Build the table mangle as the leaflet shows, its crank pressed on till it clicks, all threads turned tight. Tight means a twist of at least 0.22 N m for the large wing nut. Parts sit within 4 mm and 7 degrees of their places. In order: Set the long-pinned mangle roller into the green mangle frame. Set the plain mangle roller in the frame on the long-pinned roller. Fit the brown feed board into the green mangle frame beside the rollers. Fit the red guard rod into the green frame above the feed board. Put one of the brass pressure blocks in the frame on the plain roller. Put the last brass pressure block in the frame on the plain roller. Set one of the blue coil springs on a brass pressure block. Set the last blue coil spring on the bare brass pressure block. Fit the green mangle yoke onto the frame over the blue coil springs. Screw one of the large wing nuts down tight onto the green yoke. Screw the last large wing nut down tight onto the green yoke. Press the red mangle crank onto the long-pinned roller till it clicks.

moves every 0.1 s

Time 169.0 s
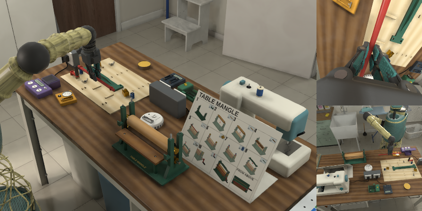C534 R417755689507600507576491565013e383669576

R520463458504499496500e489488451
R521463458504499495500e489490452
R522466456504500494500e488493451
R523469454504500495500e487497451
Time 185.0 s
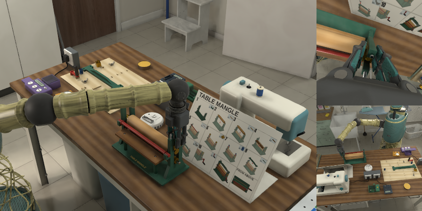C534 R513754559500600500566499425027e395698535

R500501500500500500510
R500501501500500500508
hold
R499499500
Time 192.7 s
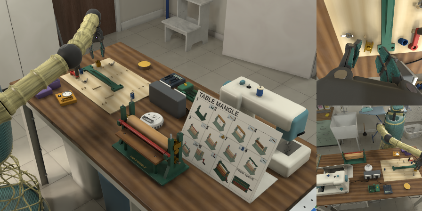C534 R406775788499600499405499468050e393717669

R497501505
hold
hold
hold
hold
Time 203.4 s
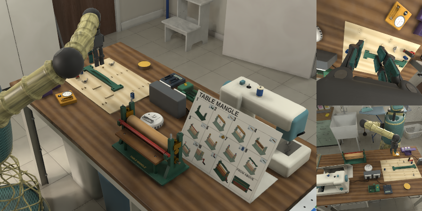C534 R417742706499600500436500577040e412679586

R473510554e494500552
R473510554e492502552
R474510554501501500500e490503552
R474511554e488505553
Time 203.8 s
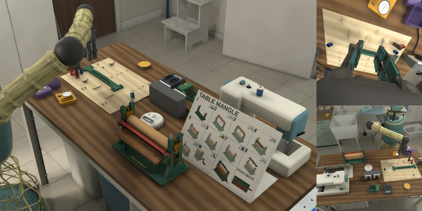C534 R405746730499600499437500577040e408679611

R474511554e486507553
R474511554e484509553
R475511554501501499500e481510552
R476516552e481514550
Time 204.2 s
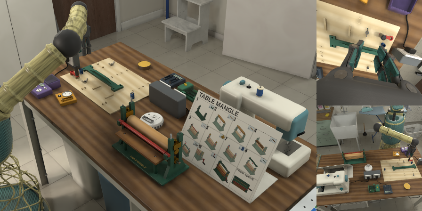C534 R395750751499600499437500578040e401683635

R477523547e482517546
R484531535e489518534
R491536522e496518522
R497530509e501514510
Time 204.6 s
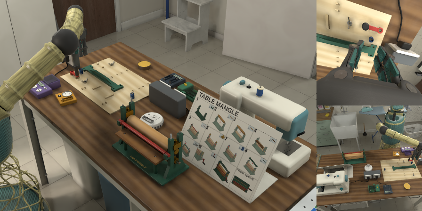C534 R385764769500600499438500578040e395691651

R500519503
R501508500
hold
hold
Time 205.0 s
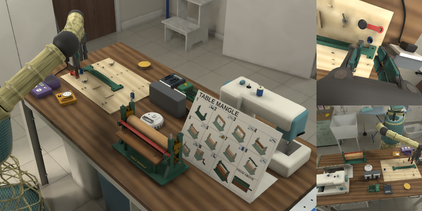C534 R385769770500600500438500578040e396693652

hold
hold
R500506500
R500513500500501500500
R500523499
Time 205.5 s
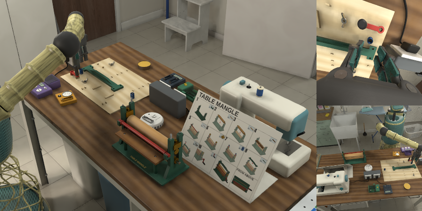C534 R385771770500600500438500578040e396694653

R500529499500501500500e507514502
R501529500
R501525500
R499518500
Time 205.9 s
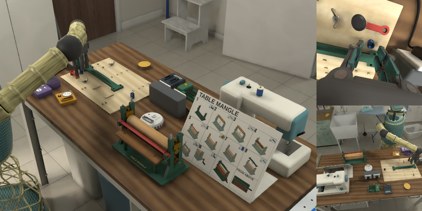C534 R386785770500600500439500579040e398699654

R499513499
R500507500
R500502500
hold
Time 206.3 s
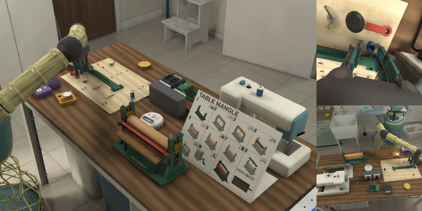C534 R385788770500600500439500579040e398700655

R500500500500500500476
hold
hold
hold
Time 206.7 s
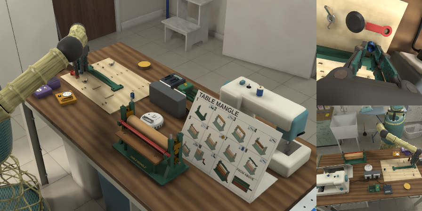C534 R386788770500600500439500579021e398700655

hold
R500499500501500500492
hold
hold
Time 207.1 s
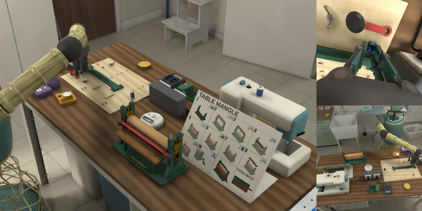C534 R386788770500600501439499579021e398700654

hold
R500493500
R500485500e500497498
R500476500e499493497
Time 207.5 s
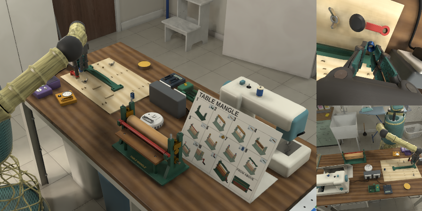C534 R386784770500600501439499579021e398699654

R500469500e496488496
R499457499e493482495
R500448497e493478492
R506447488e497476485
